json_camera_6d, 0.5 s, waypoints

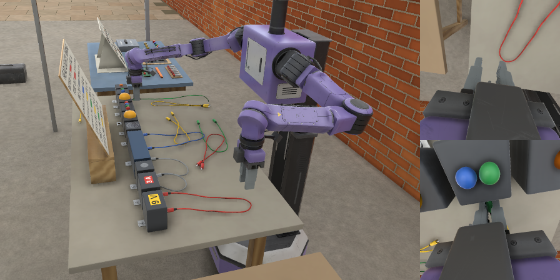R -375 -217 1889, -5 88 47, -30 -46 83, 11. L 110 123 1095, -5 88 47, -30 -46 83, 30. Base. Camera 1569, 5 -88 -47
{"right": {"position": [-0.375, -0.217, 1.889], "rotation": [-0.952, 0.097, -0.290, -0.301, -0.463, 0.834], "gripper": 0.011}, "left": {"position": [0.110, 0.123, 1.095], "rotation": [-0.953, 0.099, -0.287, -0.300, -0.463, 0.834], "gripper": 0.030}, "base": [0.000, 0.000, 0.000]}

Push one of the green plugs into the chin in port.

{"right": {"position": [-0.374, -0.217, 1.890], "rotation": [-0.952, 0.097, -0.290, -0.301, -0.463, 0.834], "gripper": 0.000}, "left": {"position": [0.110, 0.123, 1.095], "rotation": [-0.953, 0.099, -0.287, -0.300, -0.463, 0.834], "gripper": 0.030}, "base": [0.000, 0.000, 0.000]}
